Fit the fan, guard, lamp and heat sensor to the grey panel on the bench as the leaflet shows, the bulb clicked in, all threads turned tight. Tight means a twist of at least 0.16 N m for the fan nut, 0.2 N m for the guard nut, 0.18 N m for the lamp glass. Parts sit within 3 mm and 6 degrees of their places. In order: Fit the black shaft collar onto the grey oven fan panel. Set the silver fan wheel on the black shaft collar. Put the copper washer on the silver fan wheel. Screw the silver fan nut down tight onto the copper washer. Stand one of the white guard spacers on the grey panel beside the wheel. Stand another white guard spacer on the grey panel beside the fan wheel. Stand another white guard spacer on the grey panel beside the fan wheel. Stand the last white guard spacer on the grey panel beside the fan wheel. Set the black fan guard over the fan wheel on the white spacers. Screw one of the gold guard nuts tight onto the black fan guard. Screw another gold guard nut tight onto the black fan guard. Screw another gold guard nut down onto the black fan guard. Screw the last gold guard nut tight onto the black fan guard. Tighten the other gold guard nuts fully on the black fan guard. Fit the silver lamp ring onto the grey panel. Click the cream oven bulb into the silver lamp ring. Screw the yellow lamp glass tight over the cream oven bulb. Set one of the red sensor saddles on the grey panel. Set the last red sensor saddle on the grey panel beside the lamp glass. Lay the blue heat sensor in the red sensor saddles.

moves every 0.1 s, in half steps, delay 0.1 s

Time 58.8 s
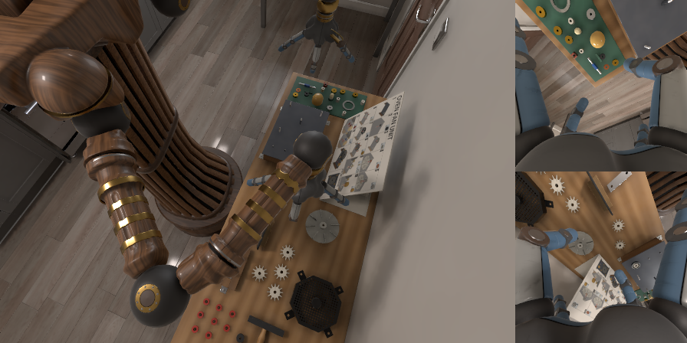C566 R533695318500600500522500598097t500435679i645500658m500552679r355500658e457639249 L562709472500600500478500402093t500563679i646500658m500450679r354500658e502608551

Rt500513500m500487500 L495546496t500488500m500511489
Rt500513500m500487500 L496544499t500488499m500512487
Rt500513499m500487499 L496542500t500488494m500511491
Rt500513499m500487499 L497536501t500488489m500511495
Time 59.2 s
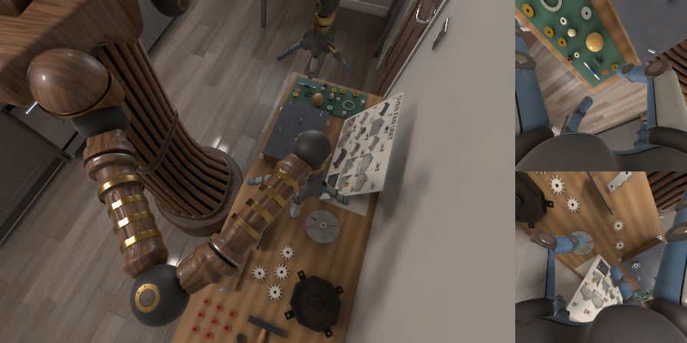C566 R533695318500600500522500598070t500449679i645500658m500538680r355500658e457639249 L562719471499600500478500402066t500550679i646500658m500464668r354500658e504613551

Rt500513500m500494500 L498532499t500490488m500507499
Rt500511500m500495500 L498528499501498498500t500488490m500505500
Rt500511500m500497500 L496524499t500490494m500503500
Rt500502499m500495498 L496520499t500492497
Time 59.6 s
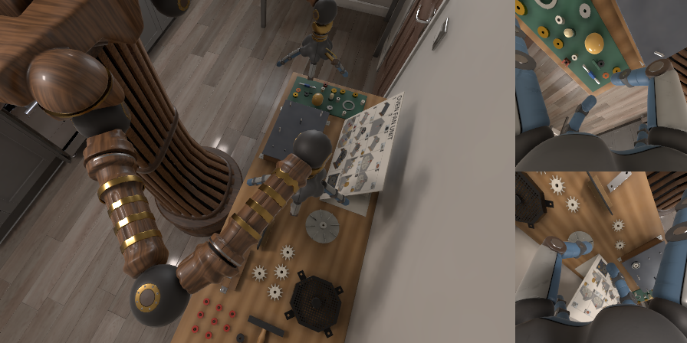C566 R533695319500600500522500598042t500466679i645500658m500527679r355500658e457639249 L562727471500600500479500402039t500533665i646500658m500474663r354500658e506618550

Rt500511495i498500501m500481491r502500501 L498516499t500495499
Rt500503500i501500499m500499500r499500499 L498514499t500496500m500501500
Rt500502501 L497510501t500506501m500503498
Rt500499503 L497504501t500497496i497500502m500512493r504500504
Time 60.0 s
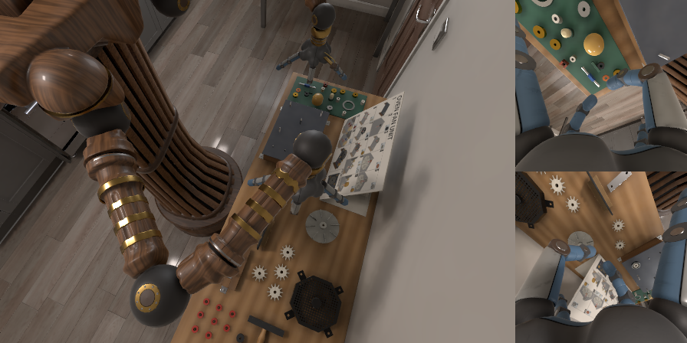C566 R533695318500600500522500598024t500474677i642500661m500518676r358500661e457639249 L562731471500600500479500402030t500526663i646500658m500476663r354500658e507620550

Rt500504498i502500498m500495497r498500498 L498500499t500497499i500500499m500500501r499500500
Rt500515492i498500502m500478487r502500502 Li501500499m500497502
Rt500501501i503500497m500503501r497500497 Lt500498502
Lm500497501
